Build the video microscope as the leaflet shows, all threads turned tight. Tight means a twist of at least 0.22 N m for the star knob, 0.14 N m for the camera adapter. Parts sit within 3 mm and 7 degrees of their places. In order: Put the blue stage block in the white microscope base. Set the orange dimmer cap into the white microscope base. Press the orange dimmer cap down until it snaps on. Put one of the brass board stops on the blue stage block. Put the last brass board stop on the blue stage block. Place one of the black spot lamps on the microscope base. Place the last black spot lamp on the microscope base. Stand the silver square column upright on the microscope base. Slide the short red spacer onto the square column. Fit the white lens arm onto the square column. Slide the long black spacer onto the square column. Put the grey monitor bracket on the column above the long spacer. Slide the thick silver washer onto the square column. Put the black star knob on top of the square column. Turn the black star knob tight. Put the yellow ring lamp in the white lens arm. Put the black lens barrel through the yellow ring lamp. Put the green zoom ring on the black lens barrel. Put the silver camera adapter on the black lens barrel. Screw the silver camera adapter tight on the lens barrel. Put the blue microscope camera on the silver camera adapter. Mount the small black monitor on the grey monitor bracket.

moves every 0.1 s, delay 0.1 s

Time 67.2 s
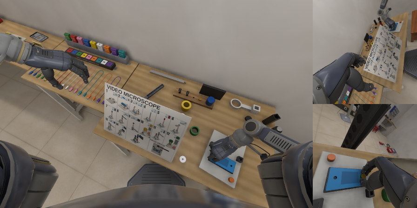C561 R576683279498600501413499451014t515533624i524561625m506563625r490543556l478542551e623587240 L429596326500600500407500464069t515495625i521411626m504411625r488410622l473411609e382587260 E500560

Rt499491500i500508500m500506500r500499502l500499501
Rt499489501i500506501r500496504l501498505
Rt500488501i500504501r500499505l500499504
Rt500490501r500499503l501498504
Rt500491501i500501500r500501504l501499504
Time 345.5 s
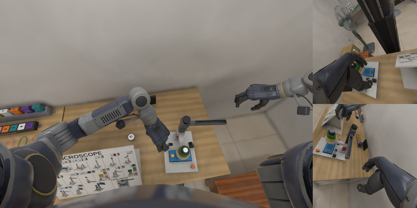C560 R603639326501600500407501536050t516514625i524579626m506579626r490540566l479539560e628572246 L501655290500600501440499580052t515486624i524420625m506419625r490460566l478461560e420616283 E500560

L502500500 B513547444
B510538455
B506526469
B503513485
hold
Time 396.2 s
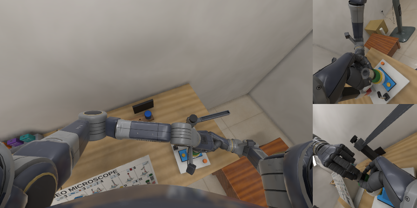C560 R552669288411507455455497589011t515527624i515563625m507543570r490541562l479539557e599615235 L549661285499600507400499504028t519478624i523435624m506436623r490460563l479461556e446613296 E500560

L500499498t495471491r500500497l500500498
Ll500500498
L500499498500505500500r500499497l500499498
L499500499500521502500
L500500500500536503500t494470490r499499498l500499499
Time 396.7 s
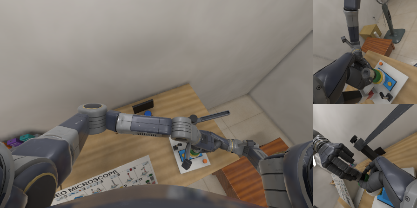C561 R552669287411507456455497589011t515527624i515562624m507543570r490541562l479539557e599615234 L549661285500600507401499513027t520479624i523436624m506437624r491460559l479461553e447610299 E500560

L500499500500528501500
Rt499507499i500499500
L500499499500503500500t492470490r500499499l500499499
hold
L500499500
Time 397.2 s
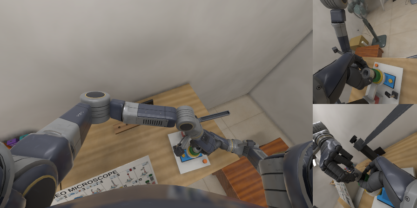C561 R552669287411507456455497589011t515527624i515562624m507543570r490541562l479539557e599615234 L549661284500600507411496546027t519478624i523436624m506437624r490459557l479460552e450603305 E500560

L500499500500503500500
L500499501500518501500
L500499500500535502500
L501499500500531501500t492470490i499510497m500511495r500499499l500499500
hold
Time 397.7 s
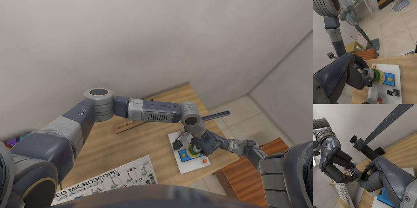C561 R552669287411507456455497589010t515528624i515562624m507543570r490541562l479539557e599615234 L549661284499600507421495562027t518478624i523436624m506437624r490458556l478459551e456600307 E500560

L500498500501504500500
L500498500
hold
L501499501500512500500t491470490
L501499501500527502500
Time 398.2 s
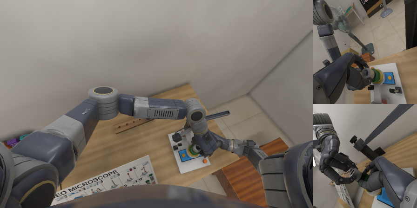C561 R553669288410507456456497590010t515528624i516561624m507543570r490541562l479539557e599615234 L549661284500600507435495576027t518478624i524435624m506436624r490457556l478458551e458599307 E500560

L501499500501525501500e527488502
L502499500501512500500
hold
hold
L500498501501510500500t492472490
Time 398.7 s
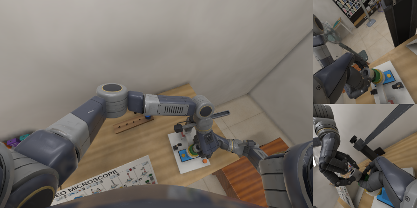C561 R552669287411507456456497590010t515527624i516562624m507543570r490541562l479539557e599615234 L549661284499600507459494591027t516478624i524435625m506436624r490457556l478458551e465596307 E500560

L501499501501518501500
L502499500500514500500
hold
hold
hold
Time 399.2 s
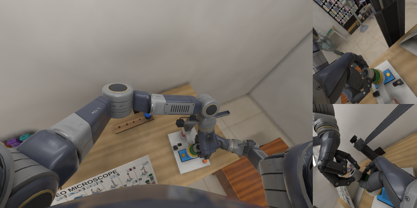C561 R552669287411507456455497589012t515527624i515563624m507543570r490541562l479539557e599615234 L548661284500600506475494597027t514477624i524434625m506435624r490457556l478458551e470595307 E500560

L501499501501510500500
L501499500501517501500
L502499500501512500500
L502499500501505500500t495473491i498513496m500514494
hold
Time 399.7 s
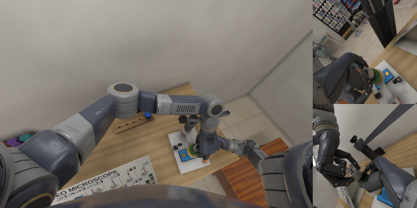C561 R552669287411507456456497589012t515526624i515563624m507543570r490541562l479539557e599615234 L549661284499600507489493599027t514477624i524434625m506435624r490457556l478458551e475593306 E500560

Rt500508498
L500499501501503499500
L501499501501517500500
L501499500500529501500
L502499500500522501500e528488491
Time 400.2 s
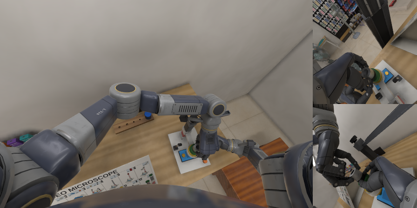C561 R553669288411507456456497590011t515527624i515562624m507543570r490541562l479539557e599615234 L549661284500600507495493600028t514477624i524434625m507434624r490457556l478458551e479592305 E500560

L502498500501509500500t497473492
hold
hold
Rt500506499i500498500 Lt497480494i498510497m499511495
Rt500502500i500499500 Lt499493498i499503499m500504498
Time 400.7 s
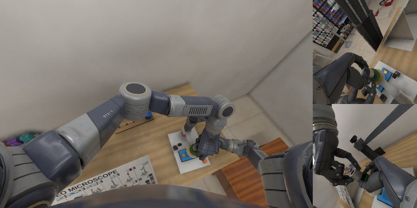C561 R552669287411507456456497590013t515526624i515564624m507543570r490541562l479539557e599615234 L548661284499600507519494598028t514477624i524434625m507434624r490457556l478458551e484590303 E500560

Rt500499500i500501500 Lt500501500i500499500m500499500
Rt500498500i500502500 Lt499503500i500499500m500498500
Rt500497500i500503500 Lt499504500i500498500m500497500
Rt500496500i500504500 Lt499504500i500498500m500496500
Rt499488499i500513500m500500502r500500502l500500501 Lt500507500i499491500m500491501r500502504l501502503
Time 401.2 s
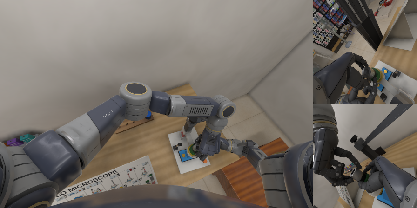C561 R551669287411507455455497589018t516523625i515567625m507543570r490541562l479539557e599615234 L549660284500600507520493598034t514479624i525430625m507431624r490457556l478458551e485589303 E500560

Rt499487499i500514500l500500502 Lt501505500i499491500m499492501r500501504l500501503
Ri500510500m500500503r500500502 Li499494500r500502507l500501504
Rt500498500i500502500r500500502l500500502 Lm499497500l500501502
Rt500502501 Lr500500504l501502504
Rm500500501 Lr500500502l501501504
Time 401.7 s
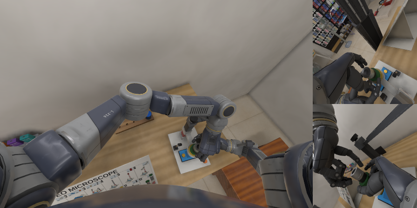C561 R551669287411507455455497589037t515510624i515581625m507543573r490541565l478539559e599616234 L549660285500600507520493598049t515485624i524421625m506422625r490460563l478460555e485589303 E500560

Lr500500502
hold
Lr500500501l500500501
Rt500501500
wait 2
R496498497501501499500 L498501500498500500500
R494498495501501498500t500504500i500496501 L498503501496497500500
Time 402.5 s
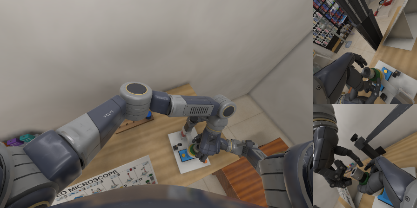C561 R551669287411507455455497589034t515513625i515580625m507543574r490541566l478539560e599616234 L549660285500600507520493598050t515486624i524421625m506421625r490460566l479461560e485589303 E500560

R495498496i500495501 L498502500497481499500
Rt500505500i500495500 L498500499499463498500
Rt500504500i500494500 L498499500500454498500e451516513
Rt500504500i500494500 L498499500500452498500
Rt500504500i500495500 L499500499500453499500
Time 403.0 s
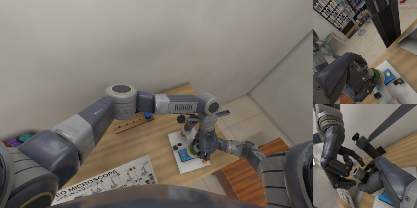C561 R550669286411509456455497589027t515518625i515575626m507543574r490541566l478539560e598615231 L549661285500600503483497598050t515486624i524421625m506421625r490460566l479461560e470595306 E500560

Rt500505500i500494500 L500499498500453499500e460512500
Rt500505500i500494500 L500499498500455498500
Rt500503499i500497499 L499500498500458498500t500498500i500502500m500501500
Rt501514497i502485496m500500498r500500499l501500499 L498500498500459499500t500495500i500505500m500505500
Rt502525493i504474491m500500497r500500497l501500497 L499499498500459499500
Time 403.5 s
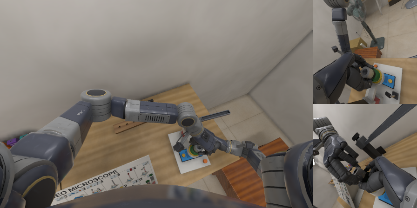C561 R550669286411509456455497589019t515522625i515570626m507543574r490541566l478539560e599615231 L549661285500600504414498550050t515486624i524421625m506421625r490460566l479461560e451602306 E500560

Rt503531489i505469487m500500497 L500499499500466498500t500496500i500505500m500505500
Ri505470488m500500497r500500497l501500497 L500499500500482499500t500496500i500505500m500505500
Rt503532489i504469488m500500497r500500497l501501498 Li500505500m500505500
Rm500500497l501501498 Lt500497500i500505500m500505500
Rt504531489m500500497r500500497l500500498 Lt500497500i500505500m500505500
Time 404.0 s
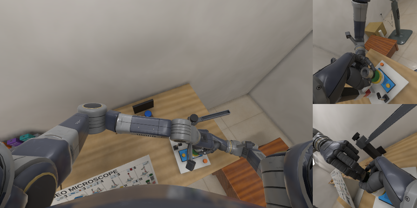C560 R550669286411509456455497589017t514524624i515567625m507543569r490541561l479539556e599615232 L550661285500600503400500498034t515479624i524429625m506429625r490460566l479461560e447610299 E500560

Lt500497500i500499500m500499500
Ri502469487m500500497r500501497l500500498 Lt500501500i500501500m500501500
Lt501491498i499506498m500505498r500500499l500500499
L498500499t502479494i498513497m500512496r500500497l501500497
Rm500501498r500501498l500501499 L498500499500508500500t503470490i498517495m500516494
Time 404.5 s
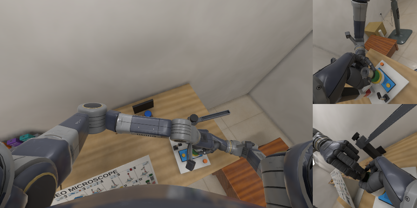C561 R550669286411509456455497589016t515524624i515568626m507544565r490541558l479540553e599615231 L549661285500600503400500499030t515477624i524431625m506431625r490460566l479461559e447610299 E500560

R500500499 L498500498500525501500r500500497l501499497
L499500499500532501500r500500497l501500498
Rm500501499r499501499l500501499 L499499499500520500500t499472490i498517495l500500498
L499499498500507500500t495472490r500500497l500500498
hold
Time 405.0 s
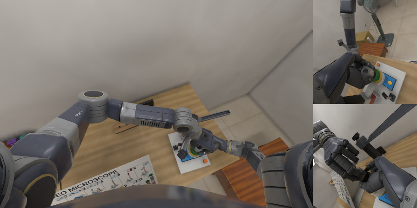C561 R550669286411509456456497590018t515524624i515567625m507545563r490542556l478541551e599615231 L549661285500600504405499531026t522474624i524432625m506434625r490460561l479461555e449602305 E500560

Lt493472490r500499497l500499498
L498499497500505500500
L498500497500516501500
L499500498499522501500t492472490m500513495r499499499l500499498
L499499498499515500500
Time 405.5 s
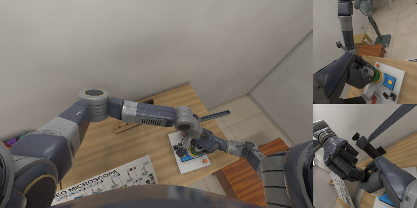C561 R550669286410509456456497590018t515523625i515567625m507545563r490543556l478542551e599615231 L550661285500600504409498541026t521474624i524432625m506434625r490459557l479459552e451601307 E500560

L498499498500506500500
Lt492473490r500499499
hold
Rt501522494i503481494 Lt496482495i499511497m500509497
Rt500505499i501495499 Lt499496499i500503499m500503499
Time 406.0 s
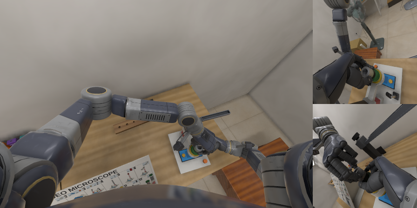C561 R550669286410509456456497590018t516523625i515566625m507545563r490543556l478542551e599615231 L550661285500600503414499552026t518474624i524432625m506433625r490458556l478459551e452600307 E500560

Rt500499500i500501500 Lt501501500i500499500m500499500r500501501
Rt500498500i500502500 Lt500502500i500498500m500498500
Rt500497500i500503500 Lt500503500i499497500m500497500
Rt500495500i500504500m500500501r500500501l500500501 L498499498500501500500t499505500i499495500m500495500r500500501l500500501
R499499499500500500500t500490499i500513500m500499505r500499504l500498504 Lt498509501i499492500m501490500r500502503l501502503
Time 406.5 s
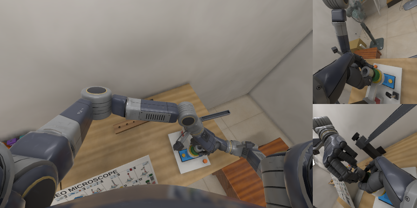C561 R550669286411509456456497590022t515520625i515569625m507545563r490543556l478542551e599615231 L549661285500600503415498552031t519476624i525429626m505430626r490458557l478459551e452600307 E500560

Rt500493499i500510500m500498507r501497505l500499503 Lt497507500i500494500m501490499r500501506l500502505
Rt500497500m500498508r500498506l501498505 Lm501495500l500501503
Rm499500506r500500504l501500503 Lt498502500m501500500r500501503l500500502
Rm499500504r500500504l500501503 Lm500502500r500500502l500500502
Rt500501500r500500502l500500502 Lr500500502
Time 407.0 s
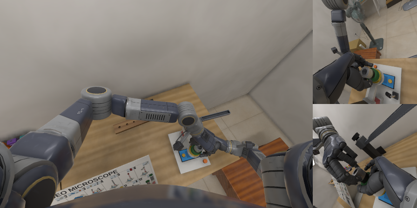C561 R550669286411509456456497590035t515512624i515580625m506543572r490540562l478540556e599615231 L549661285500600503415498553049t516485624i524421626m506420625r490460563l478460555e452599307 E500560

Rm500500501r500500502 L499500499t499500500r500500502
Rr500500502 Lr500500502l501500502
Rl501500501
Rl501500501
Ll500500501
Rl500499501
hold
R502499500 L499496499
R512499505 L499485499e500491506
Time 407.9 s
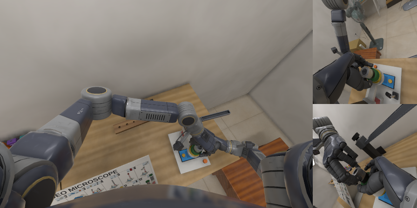C561 R550669286411509456455497589034t515513624i515580625m506543574r490540566l479539560e599615231 L549661285500600503415498553049t515486624i524421626m506421625r490460566l479461559e452600307 E500560

R523498510500500501500 L495476500500499500500t500506500i500494500m500494500
R528497513500499501500 L483477505500495500500
R529495513501498498500e513492525 L471483511500492500500i500495500m500495500
R529489510504495492500e520483516 L460492515499489500500
R530481506508492486500e525475504 L454499518499487500500
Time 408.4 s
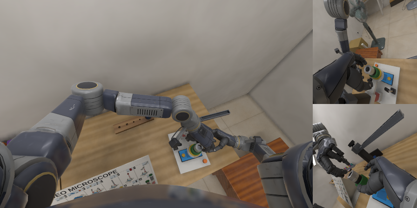C561 R560668291411508455455497589034t515513624i515580625m506543574r490540566l479539560e602613240 L544652287500600503413498549059t515490624i524416626m506416625r490460566l479461559e444596310 E500560

R531475501513489480500e529468494 L454505522499488500500
R532472499516488477500e529463490 L458509525500489500500
R532472500517487477500e525462492 L462514529500489501500
R531473504518487478500e521464495 L465517532499490501500
R530475511519487479500e517467499 L468520534499491500500
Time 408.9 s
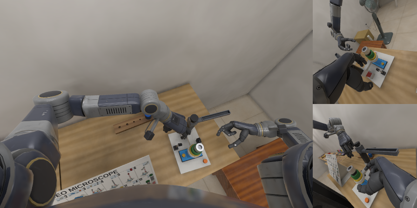C561 R579658293429546446438497578034t515513624i515580625m506543574r490540566l479539560e618596238 L522654299500600502404500528061t515491624i524415626m506415625r490460566l479461559e419598301 E500560

R530477517520487480500e514471503 L470522535500492500500
R530479522522487481500e511475507 L472524535500493500500
R529481527522487482500e508480508 L474525535500493500500
R528483531522487484500e506485512 L475525536500493500500
R527485534522488486500e505488514 L476525536500493500500
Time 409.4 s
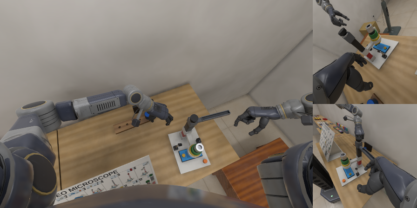C561 R600646304472588462418498557034t515513624i515580625m506543574r490540566l479539560e625581239 L505668320500600501401500511061t515491624i524415626m506415625r490460566l479461559e411600294 E500560

R526486535521489488500e503490514 L476525536500493500500
R524488532520489489500e502493513 L476526535500493500500
R520490525517491491500 L477527534500494500500
R514493516512494494500 L480528528501495500500
R506496507 L488526516501497500500
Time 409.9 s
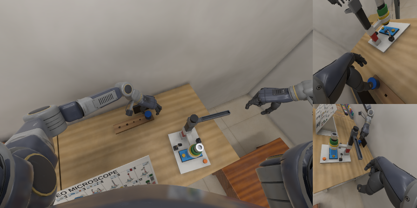C561 R615640323498600495408500538034t515513624i515580625m506543574r490540566l479539560e626576245 L492682340500600499400500498061t515491624i524415626m506415625r490460566l479461559e414605292 E500560

R500499501502500500500 L495522506501498500500
L498512501
R499499498
hold
L499499499500500500500
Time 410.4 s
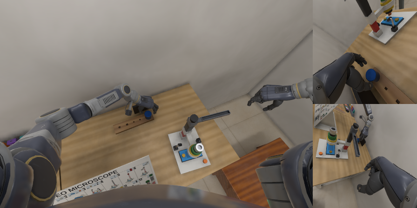C561 R617639326499600500407499536034t515513624i515580625m506543574r490540566l479539560e626576246 L489692345500600500400500495061t515491624i524415626m506415625r490460566l479461559e419608292 E500560

L499501499
L498506499
L497512499
L498516499e510503502
L498518498t500494500i500505500m500505500
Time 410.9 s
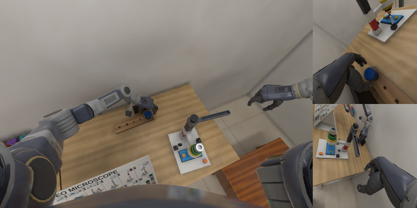C561 R617639326499600500407499537034t515513624i515580625m506543574r490540566l479539560e626576246 L488695345500600500400500495061t515491624i524415626m506415625r490460566l479461559e421609291 E500560

L498515499i500510500
L499510499t500494500i500504500m500505500
L499505499t500496500i500505500m500505500
Lt500496500m500505500
Lm500501500
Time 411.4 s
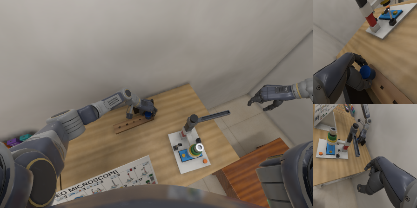C561 R617639326499600500407499537034t515513624i515580625m506543574r490540566l479539560e626576246 L488702345500600500400500495046t515484624i524423626m506422625r490460566l479461559e426611292 E500560

Lt500501500i500502500m500501500
Lt500496500i500506500m500505500
Lm500505500
Lt500499500i500501500m500505500
L499499499t501491499i499506499m500504499r500500499
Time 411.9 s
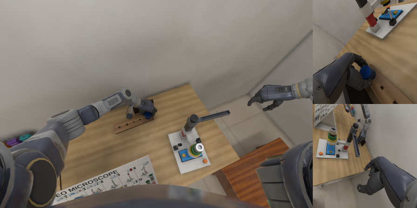C561 R617639326499600500407499537034t515513624i515580625m506543574r490540566l479539560e626576246 L488702345500600500400500495041t515483625i524427626m506426626r490460566l479461559e426611292 E500560

Lt502479495i498511497m500508497r500500497l500500498
Lt503470492i498515496m500513495l501500497
Lr500500497
Lt502471492i498516496m500514496r500500497l501499498
Lr500500497l500500498
Lr500500497l500500498
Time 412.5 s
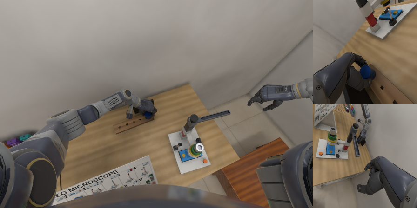C561 R617639326499600500407499537034t515513624i515580625m506543574r490540566l479539560e626576246 L488702345500600500400500495038t515481624i524428625m506427625r490460562l479460556e426611292 E500560

hold
Lr500499497l500499498
L499495499
L499485499
L499475499r500499499l500499498
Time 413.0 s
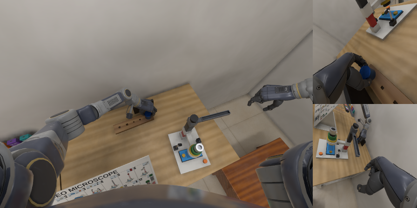C561 R617639325499600500407499537034t515513624i515580625m506543574r490540566l479539560e626576246 L488700345500600500400500495038t515481624i524428625m506427625r490459558l479459553e425611292 E500560

L500470497e482489503
L503469493500502500500e483487504
L509469484500506500500r499499499
L515470475500509500500
L519470468500511500500
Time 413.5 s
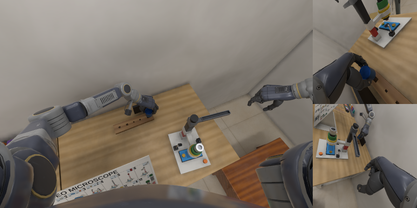C561 R617639325499600500407499537034t515513624i515580625m506543574r490540566l479539560e626576246 L491684341500600500400500501038t515481624i524428625m506427625r490458556l478458551e416606292 E500560

L522470464500512500500e493489507
L523470463500512501500e496487510
L523470463500513501500e501488511
L523470463500513500500e504489511
L523470463499513500500e507490513
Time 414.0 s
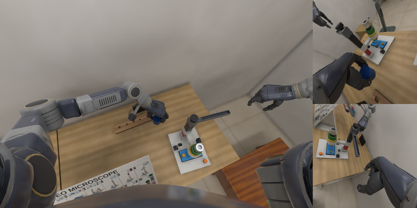C561 R617639326499600500407499537034t515513624i515580625m506543574r490540566l479539560e626576246 L504668322499600501403498524038t515481624i524428625m506427625r490458556l478458551e413600295 E500560

L524470464499514500500e513490516
L526471465500514500500e518490518
L528472465500515500500e524489520
L530473466500517500500e531490521
L533474468500518500500e539490521
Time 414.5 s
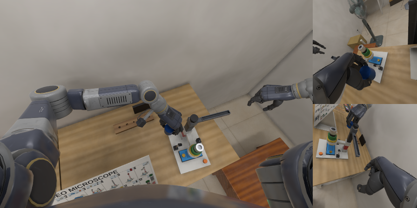C561 R617639326499600500407499537034t515513624i515580625m506543574r490540566l479539560e626576246 L517654305498600501411498546038t515481624i524428625m506427625r490458556l478458551e420594304 E500560

L536477470500519500500e546489520
L539480474500522500500e554488517
L541482477501523500500e560488512
L542485479501523500500e561488506
L538489482500521499500e557489500
